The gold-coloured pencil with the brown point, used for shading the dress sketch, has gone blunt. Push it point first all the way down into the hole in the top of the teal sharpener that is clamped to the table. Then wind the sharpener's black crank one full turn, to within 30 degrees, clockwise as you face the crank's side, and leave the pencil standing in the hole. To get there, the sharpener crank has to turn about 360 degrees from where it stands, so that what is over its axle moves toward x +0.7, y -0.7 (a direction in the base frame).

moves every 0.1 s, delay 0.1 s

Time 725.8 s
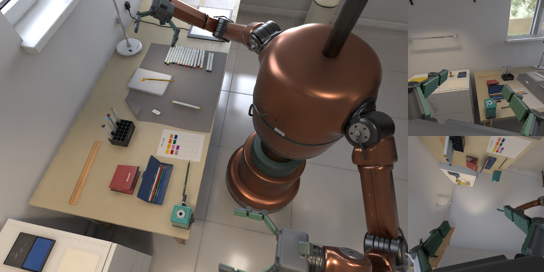C561 R451661454488517402591542496138e527705525 L515660269405518527532532589138e641706265

hold
R500497500 L501497500
R501491500e498495498 L501491500e505487499
R501483501e498488497 L501482501e508475499
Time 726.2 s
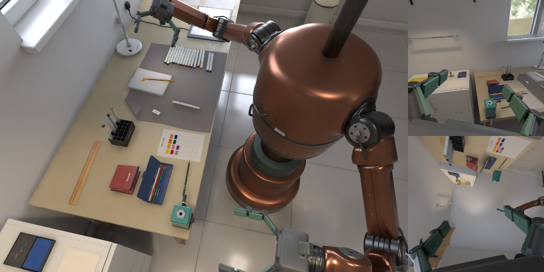C561 R451661454488517402591542496138e527705525 L515660269405518527532532589138e641706265

R502475501e498480497 L501474501e510465499
R501469501e497475498 L502469501e508462498
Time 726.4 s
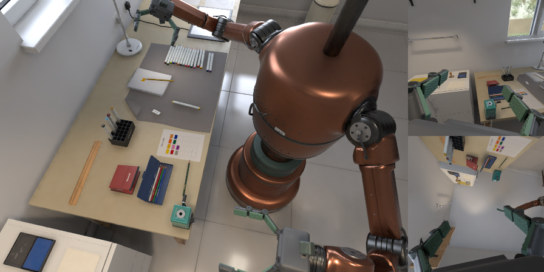C561 R451659454488517402591542496138e526703525 L515657269405518527532532589138e642702264

R501468500e496473499 L501468500e507462498
R500470499e497474500 L500471499e505465499
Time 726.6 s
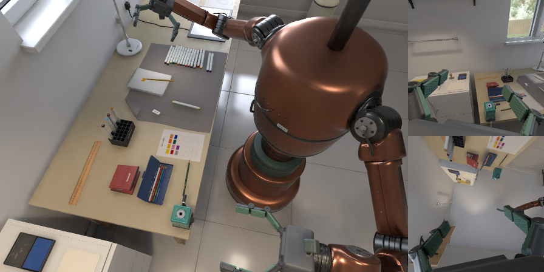C561 R452653454488517402591542496138e526699525 L515651269405518527532532589138e643695264

R500474500e499475500 L500474500e505469500
R500476500e500476500 L500476500e504471501
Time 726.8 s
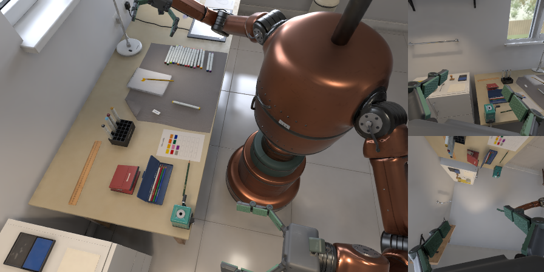C561 R452648454488517402591542496138e525694524 L515646269405518527532532589138e644688263

R500475500e500476500 L500475500e504471501
R500475500e500476500 L500476500e504471501
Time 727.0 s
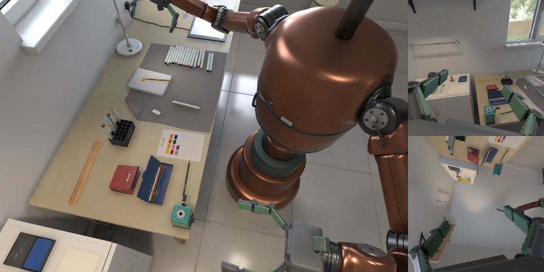C561 R452643454488517402591542496138e525690524 L515641269405518527532532589138e645683264

R500476500e500476500 L500476499e504471501
R500477500e500477499 L500477499e504471501
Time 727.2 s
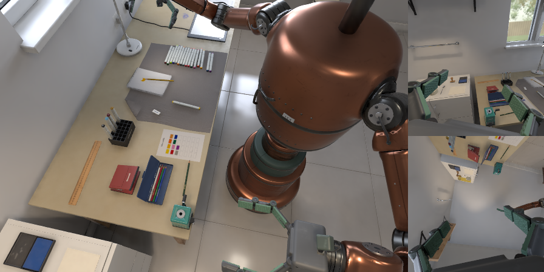C561 R452639454488517402591542496138e525685524 L515637269405518527532532589138e646678264

R499480500e502478499 L499481500e505473502
R499486499e502484498 L499487500e506478502
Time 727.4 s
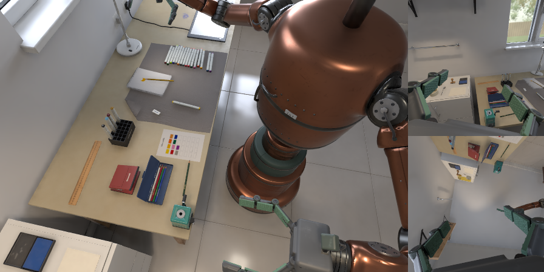C561 R452635454488517402591542496138e525681524 L515633269405518527532532589138e646673264

Le505487501
hold
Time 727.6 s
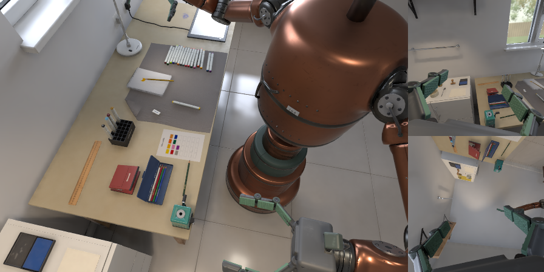C561 R451632454488517402591542496138e525677524 L515630269405518527532532589138e647668264

R500500500
hold
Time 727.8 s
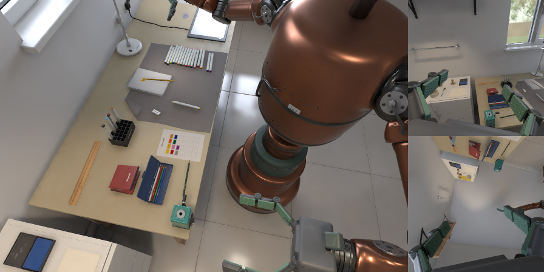C561 R451632454488518402591542496138e525677524 L515630269405518527532532589138e648667264

L501498500
hold
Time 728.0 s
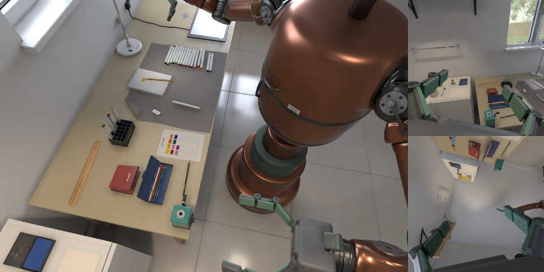C561 R451632454488517402591542496138e525677524 L515630269405518527532532589138e648667264

R500501500500501500460
R500505501501502498460
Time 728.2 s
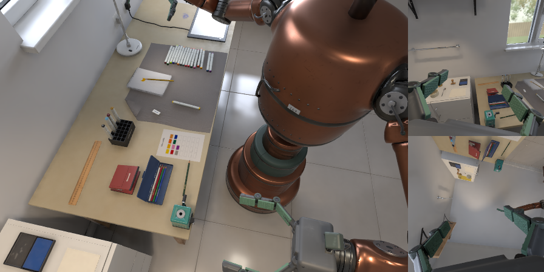C561 R451631454488517402591542496138e525677524 L515630269405518527532532589138e648667264

R501511504501505496460
R502519506502509494460
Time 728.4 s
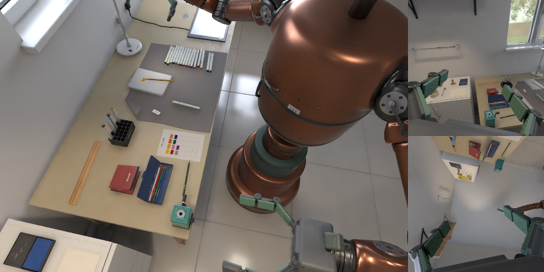C561 R451632454487518402591541495135e526677524 L515630269405518527532532589138e648667264

R502528509503513492460
R503534510503516490460
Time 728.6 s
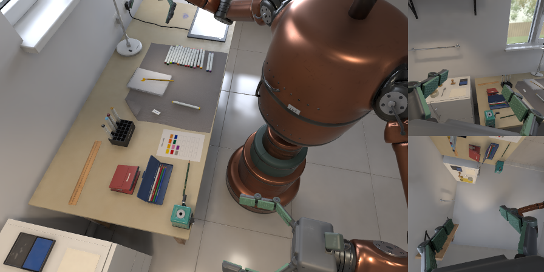C561 R451635455483519403592538491119e529678525 L515630269405518527532532589138e648667264

R503538512503518488460
R503540512504519488460
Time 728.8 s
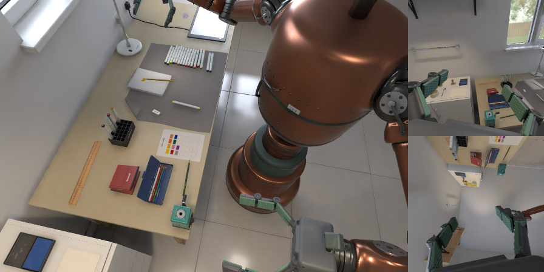C561 R452641456475523406593533484101e536681527 L515630269405518527532532589138e648667264

R503540512504519488460
R503541512504519488460
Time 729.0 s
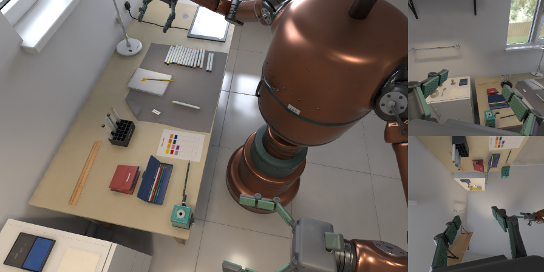C561 R452648458466527410593526473083e544683528 L515630269405518527532532589138e648667264

R503540512504519487460
R503540513504519487465
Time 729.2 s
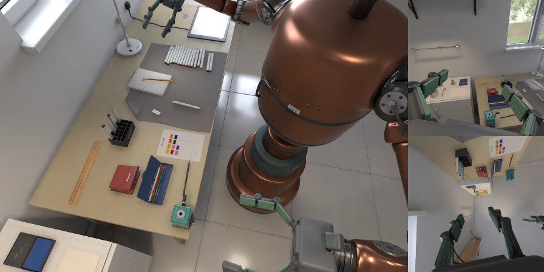C561 R453655460458531415591520463065e551684529 L515630269405518527532532589138e648667264

R503540513504518487500
R503541513504518488500
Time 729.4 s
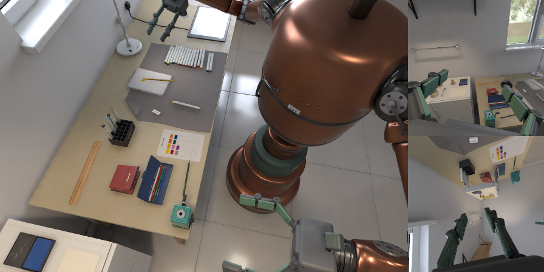C561 R453662463451537421587514453047e558683531 L515630269405518527532532589138e648667264

R503541512504519488500
R503541512505519488500
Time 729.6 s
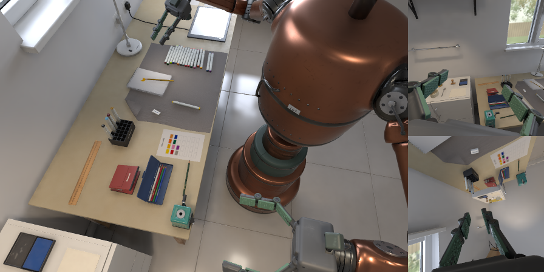C561 R454670465446543428582509444030e564683532 L515630269405518527532532589138e648667264

R504540512505519487500
R504540513504519487500
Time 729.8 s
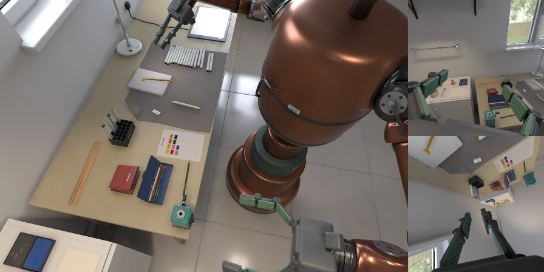C561 R454677467441549436575505434030e569681533 L515630269405518527532532589138e648667264

R503540513504519487500
R503541513504519488500
